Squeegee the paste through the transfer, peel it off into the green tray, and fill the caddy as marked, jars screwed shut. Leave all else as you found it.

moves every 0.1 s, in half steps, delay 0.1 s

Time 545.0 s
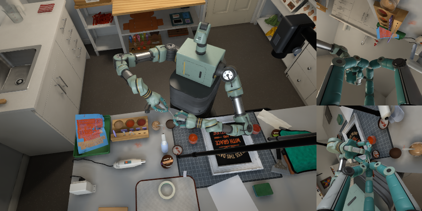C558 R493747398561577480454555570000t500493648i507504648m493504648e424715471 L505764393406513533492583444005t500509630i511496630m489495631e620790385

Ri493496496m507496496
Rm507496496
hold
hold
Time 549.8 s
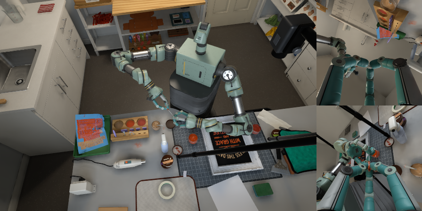C558 R495751405559559444454581537000t500492646i507504646m494504647e415726490 L505764393406513533492583444008t500510630i512496631m488495632e620790385

Lt500509501i507495500m493495500
Lt500510502i507494501
Lm495496501
Lt500504501
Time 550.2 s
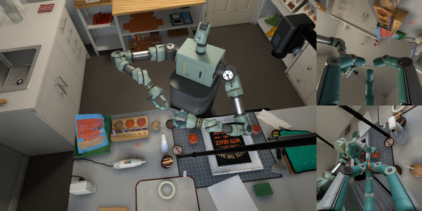C558 R495751405559559444454581537000t500492646i507504646m494504647e415726490 L505764393406513533492583444025t500520632i518491632m482491632e620790385

hold
hold
hold
L515496498i500499501
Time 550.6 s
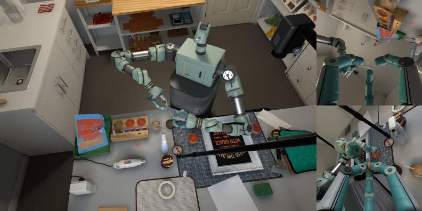C558 R495751405559559444454581537000t500492646i507504646m494504647e415726490 L505764393406513533492583444029t500522632i520489632m480489633e620790385

L539494490
R496492507 L547496486498500493500t500498500i499500500m502500500
R484482518e494490527 L534504493495500479500t500496499i496502498m504502498
R464486516511508499500 L506514503490500461500t500499500i499501500m501500500
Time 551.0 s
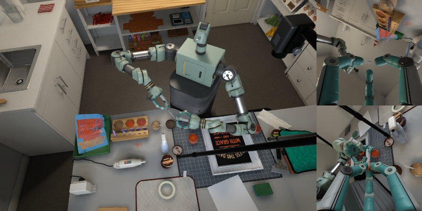C558 R494750405559559444454581537000t500492646i507504646m494504647e415726491 L511763391407516532494583444028t500521632i519489633m481489632e625788385

R442506501533520500500m507494495 L482524511486500447500t500498499i496502498m503502498
R428532481554534500500 L468530514483500439500t500501500i499500500m501500500
R423548465565544503500 L460534515481498437500t500498499i497502498m503502498
R422556458567552507500t500507497i492495496m508494495 L458534516480498436500t500501501i501499501m499499501
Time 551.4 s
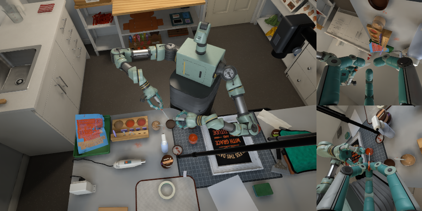C558 R484753405552570451461570559000t500492646i507504646m493503647e415722493 L508769392417547530520575437022t500520632i516490631m484490631e621776376

R422558458564556510500t500508496i491495495m509493494 L457534518480498436500t500499500i499501500m501501500
R422558458561560513500t500509495i490494494m510493493 L458534519480498436500t500501501i501499502m499499502
R422558458559562516500 L457536520480496436500
R420558457555566520500 L457536520480496436500
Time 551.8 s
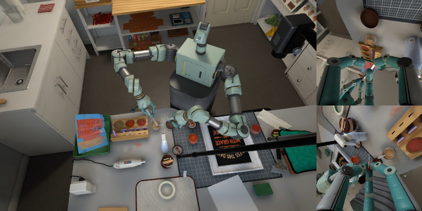C558 R469764397533589469485538591000t500492646i507504646m494503646e420716482 L500777395442578522547554430022t500520632i516490632m484490632e600760367

R420560457551566525500m510493494 L456536519480496436500i501500500m499500500
R420560457547568529500 L456538519479498437500
R423562457543568531500 L457538520479498437500
R437548465531556528500 L457540520479496437500
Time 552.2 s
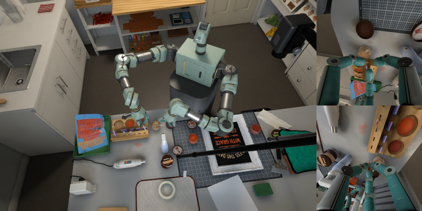C558 R453776390511599490523507597000t500492646i507504646m494503646e428712466 L493785397477597510563522426024t500520633i517490632m483490632e574744367

R465528479518534519500 L457540520479496437500
L457540520477496439500
Rt500506497i494496496m506494496 L458538519476498440500
L467528516481498453500
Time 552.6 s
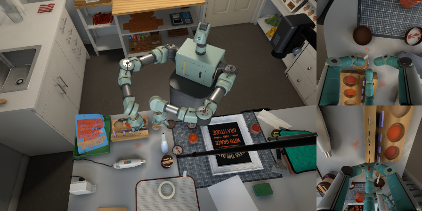C558 R446781386500600501542500591000t500492646i507504646m494503647e435712455 L486793400517599497567486427024t500520633i517490632m483490632e547732378

L481516509487498472500
Rm507495496 L494506503494500489500
hold
L503498500500500500500
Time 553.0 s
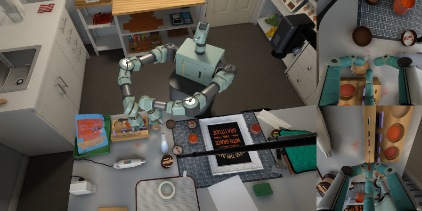C558 R446781386500600500541500591000t500492646i507504646m493503647e436712455 L483797402534593490563469429024t500520633i517490632m483490632e531729392

hold
hold
hold
hold
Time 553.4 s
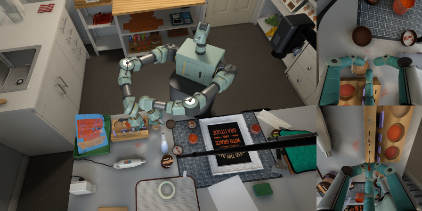C558 R446781386500600500541500591000t500492646i507504646m493503647e436712455 L483796402534593490563469429024t500520633i517490632m483490632e530729392

hold
hold
hold
L504498501
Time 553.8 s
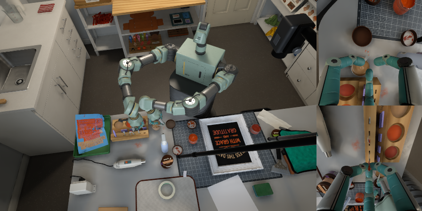C558 R446781386500600500541500591000t500492646i507504646m493503647e435712455 L483796402534593490563469429024t500520633i517490632m483490632e531729392

R504498501 L506498500
hold
hold
hold
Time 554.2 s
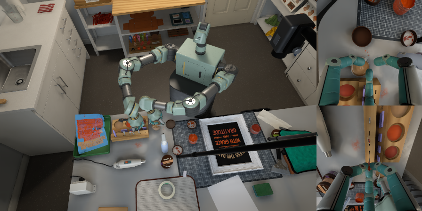C558 R447781386500600500541500591000t500492646i507504646m493503647e436712455 L483797401534593490563469429024t500520633i517490632m483490632e531729392

R504502501 L510518495
R506504503t500506497i495495497m506495496 L514536491500502500500
R506504503 L518546489
Rt500505497i495496497 L515540492
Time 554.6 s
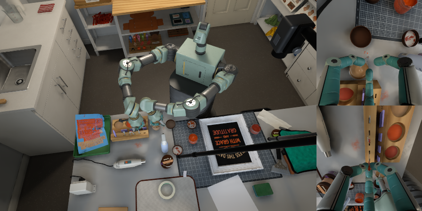C558 R447782386500600500541500591000t500492646i507504646m493503647e435712455 L484801400534593490563469429024t500520633i517490632m483490632e531732391

Ri495496497m505496497 L514532497
L513526498
hold
L506504500
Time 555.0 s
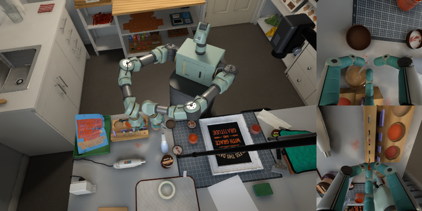C558 R447782386500600500541500591000t500491646i507503646m493503647e435712455 L486807399534593490563469428024t500520633i517490632m483490632e533736389

hold
hold
R503498503
R503498506
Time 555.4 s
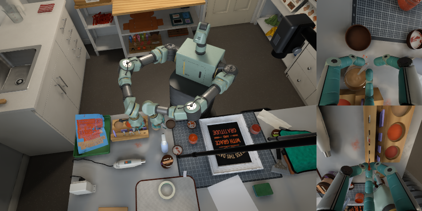C558 R447782386500600500541500591000t500491646i507503646m493503647e435712455 L486807399534593490563469428024t500520633i517490632m483490632e533737389

hold
hold
hold
hold
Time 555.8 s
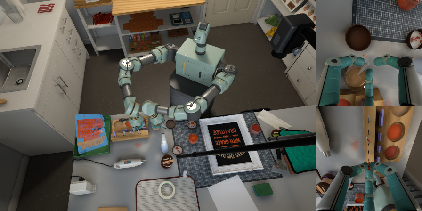C558 R447783387500600500541500591000t500491646i507503646m493503647e435712456 L486807399534593490563469428024t500520633i517490632m483490632e533737389

R503496503
hold
hold
hold
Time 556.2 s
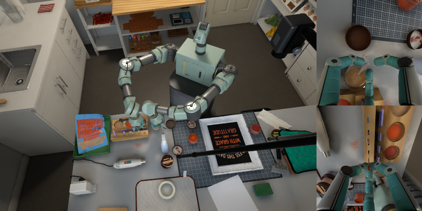C558 R447782387500600500541500591000t500491646i507503646m493503647e435712456 L486807399534593490563469428024t500520633i517490632m483490632e533737389

L500500503t500496500i496502500m503502500
R501498501 L499502504t500498499i498501499m502501499
R501502501 L499502504t500496498i495503497m505503497
R503508503 L500500503t500496500i496502500m504502500
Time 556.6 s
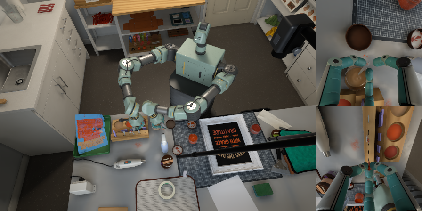C558 R447782387500600500541500591000t500491646i507503646m493503647e435712456 L486808400534593490563469428019t500518632i515491632m485491632e533737389

R503510503
R503510503 Lt500497502i498501502m502501502
Lt500496501i501499501m498499501
Lt500496500
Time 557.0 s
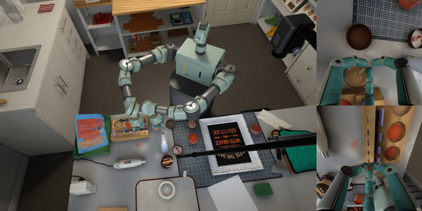C558 R447785387500600500541500591000t500491646i507503646m493503647e435713456 L486808400534593490563469428011t500513633i512493633m488494632e533737390

hold
Lt500499499i496503498m504502499
Lt500498497i492505495m507504496
hold
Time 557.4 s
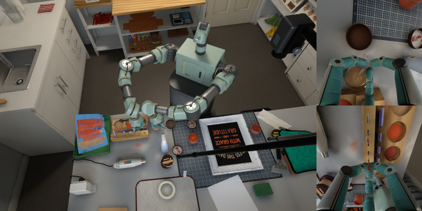C558 R447785387500600500541500591000t500491646i507503646m493503647e434714456 L486808400534593490563469428010t500511633i512493633m488494632e533737390

Lt500499499i495502498m503501499
Li496502498m502498501
hold
Lm502498500
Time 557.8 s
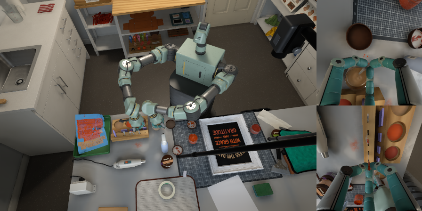C558 R447785387500600500541500591000t500491646i507503646m493503647e434714456 L486808400534593490563469428008t500511632i512494633m489496631e533737390

R503508500 L506494500t500498498i494503496m503499499
R503526500 L508484500
R504542501t500503499i498498499m502498499 L513474498i494504496m504499499
R503544503t500501500i499500500m501500500 L513470498t500499500i495503497m503499500
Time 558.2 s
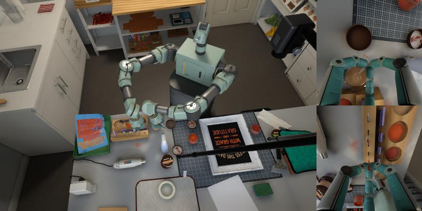C558 R447788387500600500541500591000t500491646i507503646m493503647e434715455 L486806400534593490563469428007t500510631i511494632m489495631e533737389

R503532503t500498500i501501500m499501500 L513460498i496503497m502498500
R501516501t500497500i502501500m498501500 L511444499
Rt500496499i504502499m496502499 L513430498
R503494500t500495500i505503500m494503500 L517422496
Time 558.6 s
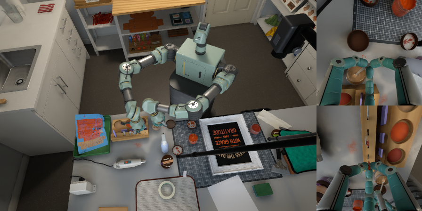C558 R447794387500600500541500591005t500489646i509505647m492504647e434719455 L488799399534593490563469428008t500511632i512494632m489495632e535732388

R504478501t500497500m495503500 L521428495503500511500
R504452501 L525440493508502529500
R513430504498492496500t500497500i503502500m497502500 L528452493515500543500
R529416510495478487500m498502500 L531456490518500552500
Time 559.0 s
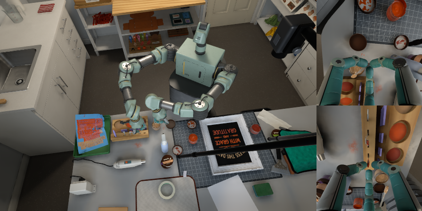C558 R447789387500600500541500591014t500485646i513507647m487507647e434717455 L491787398524597492565478427008t500511632i512494632m489495632e541724383

R546414518490460478500 L532456491518500554500i495504496m503499498e617548431
R559412524486448471500 L532456491518500554500t500498499m504499498
R569410525480440468500 L532456491517500553500m503499499
R573410526476436467500 L534458490517500553500m503499499
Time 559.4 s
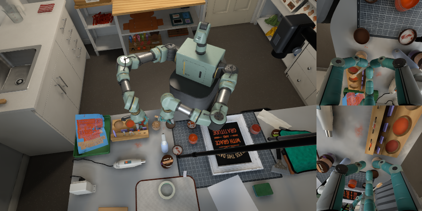C558 R455774390514599495517502598019t500482646i515508647m485509647e432710461 L495780397490599503567509426007t500511632i512494632m490495631e562730370

R575410528472436469500 L535458488517500553500m504500498
R575410528469438469500 L535458488518502552500t500499499i496502498m502499499
R575410528466440469500 L534458490518502552500
R573412526462442471500 L532460491517500553500i495503497m503499499
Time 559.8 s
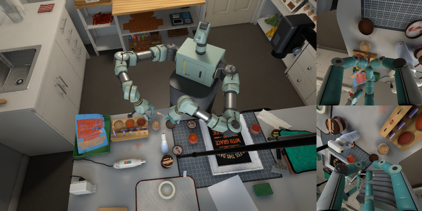C558 R469757394536592488480520596019t500482646i516509647m485509647e428708468 L500772395459590513559537428008t500511632i512494632m490495632e583741365

R572414525459444471500 L532462491517500553500t500498499i494504496m504499498
R572416525456448474500 L531462490517500550500
R556430521462458479500 L525468493513502542500
R536456514477474487500 L514480497508500527500t500499499i495503497m502499499
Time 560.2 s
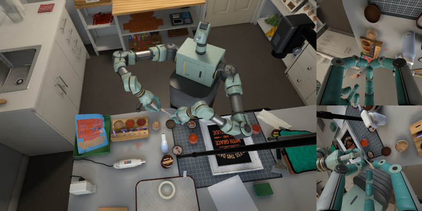C558 R483742398556581481456548575019t500482646i516509647m485509647e425710473 L505765393433571521543561434007t500511632i512494632m490494631e602755366

R515480508 L506492500i496502497
hold
Li495503497
hold
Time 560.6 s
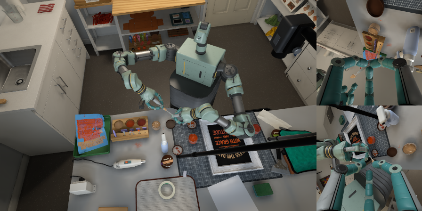C558 R486738399561577481452555568019t500482646i516509647m485509647e424712473 L506763393427564523538566435008t500511632i512494632m490494631e608760368

hold
hold
hold
L500496503
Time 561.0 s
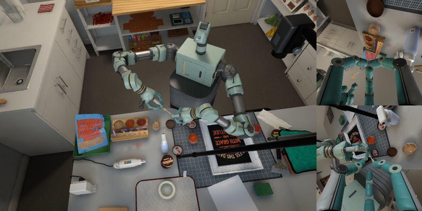C558 R486738399561577481452555568019t500482646i516509647m485509647e424712473 L506763393427565523538566435008t500511632i512494632m490494631e608760368

R500498503 L499496504
hold
hold
R500498503
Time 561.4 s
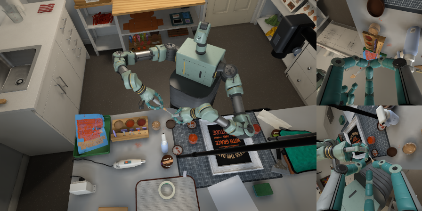C558 R486738399561577481452555569019t500482646i516509647m485509647e424712474 L505763393427565523538566435008t500511632i512494632m490494631e607760367

hold
hold
R499512516488504489500
R499526528478508480500
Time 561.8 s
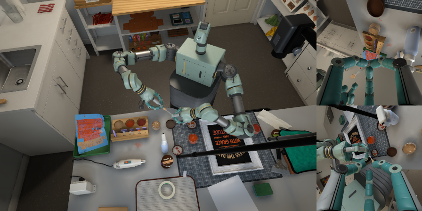C558 R486738399561577480452555568019t500482646i516509647m485509647e424712474 L505763393427565523538566435008t500511632i512494632m490494631e607760367

R496536540472510472500e453580584
R499534540473510473500
R510532522482508481500
R526530502490504491500
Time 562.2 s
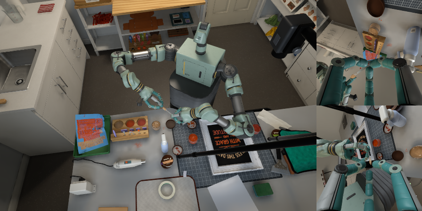C558 R485744405570562465466572561019t500482646i516509647m485509647e417723486 L505763393427565523538566435008t500511632i512494632m490494631e607760367

R533526487
R533522484
R521512492
R510504498
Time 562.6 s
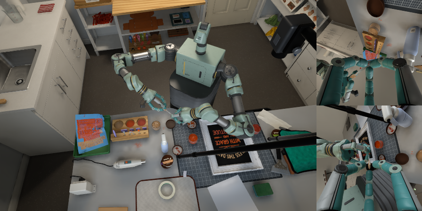C558 R491749403571559463469574559020t500482646i516509647m485509647e416728486 L505763393427565523538566435008t500511632i512494632m490494631e607760367

hold
Rt500504500i496498500m504498500
Rm504497500
R501498501t500504500i495498500m505497500
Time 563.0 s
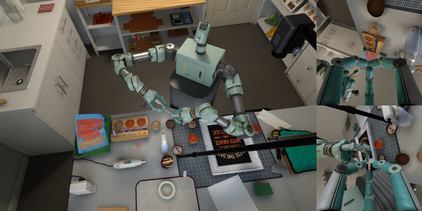C558 R491749403571559463469574559016t500484646i514508647m486508647e416728486 L505763393427565523538566435008t500511632i512494632m490494631e607760367

Rt500504500i495498500m505497500
Rt500504500i495497500m505497500
Rt500504501i495497500m505497500
Rt500504501i495497500m505497500
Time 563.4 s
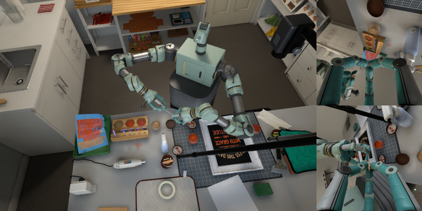C558 R491749403571559463469574559004t500489646i508505647m492505647e416728486 L505763393427565523538566435008t500511632i512494632m490494631e607760367

Rt500505500
Rt500503498i496498497m504498497
Rt500505496i492495494m509495494
Rt500508495i488493492m512493492
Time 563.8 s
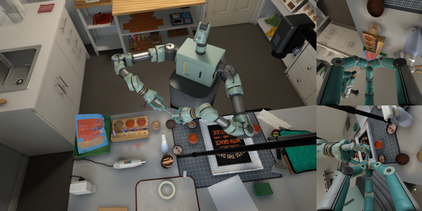C558 R491749403571559463469574559000t500491647i507504647m493504648e416728486 L505763393427565523538566435008t500511632i512494632m490495631e607760367

Ri489494493m511494493
hold
hold
Rt500508496 Lt500499500i498502499m501499500
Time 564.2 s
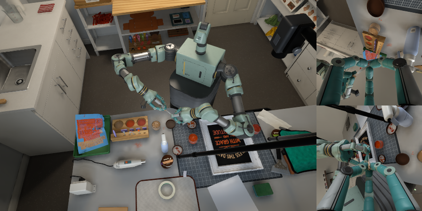C558 R491749403571559463469574559000t500492646i506504646m495503646e416728486 L505763393427565523538566435008t500511632i512494632m489494631e607760367

Rm511495494 Lt500500501i499500500m501500500
Ri489493493m511495493 Lt500502500i501499500m499499500
Lt500503500i502499500m497498500
Lt500504499i503498499m496498500
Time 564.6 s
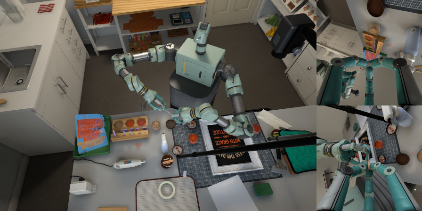C558 R491749403571559463469574559000t500492646i506504646m495503646e416728486 L505763393427565523538566435010t500512633i513493633m489494632e607760367

Lt500509500i507496500m492495501
Lt500509500
hold
hold
